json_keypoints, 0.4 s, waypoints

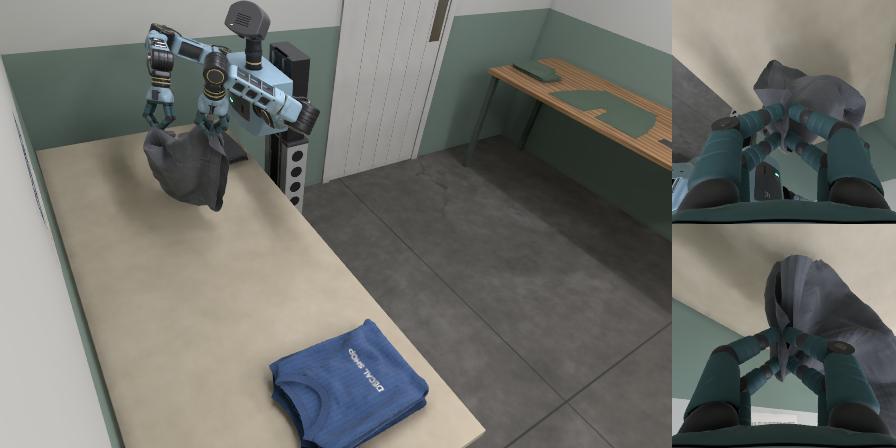R 464 113 301, 26 33 -91, -77 64 1, 0, tips 18 -10 128, 19 6 127, -19 7 128, -19 -8 128. L 375 374 411, 0 -26 -96, 87 -48 13, 0, tips 18 9 128, 19 -6 127, -19 -8 128, -19 7 127. Base. Camera 840 1607 1148, -49 -60 -64, -83 55 12
{"right": {"points": [432.4, 72.8, 409.6, 471.2, 106.1, 300.6, 455.8, 118.9, 300.9], "thumb": [18.2, -9.8, 127.8], "index": [18.6, 5.6, 127.3], "middle": [-18.6, 7.4, 127.8], "ring": [-18.6, -7.8, 128.3]}, "left": {"points": [374.7, 405.2, 526.3, 383.3, 368.8, 411.8, 366.0, 378.5, 409.2], "thumb": [18.4, 9.4, 128.0], "index": [18.6, -6.3, 126.8], "middle": [-18.6, -8.3, 127.8], "ring": [-18.6, 7.1, 127.4]}, "base": [0.0, 0.0, 0.000]}

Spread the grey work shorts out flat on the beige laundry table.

{"right": {"points": [432.2, 72.5, 410.0, 471.1, 105.9, 301.1, 455.7, 118.7, 301.4], "thumb": [18.2, 14.9, 112.8], "index": [18.6, -29.3, 98.3], "middle": [-18.6, -28.2, 98.8], "ring": [-18.6, 29.1, 98.1]}, "left": {"points": [374.6, 405.2, 526.6, 383.1, 368.7, 412.2, 365.7, 378.3, 409.6], "thumb": [18.4, -16.5, 112.0], "index": [18.6, 27.0, 100.4], "middle": [-18.6, 27.7, 99.3], "ring": [-18.6, -27.7, 99.9]}}
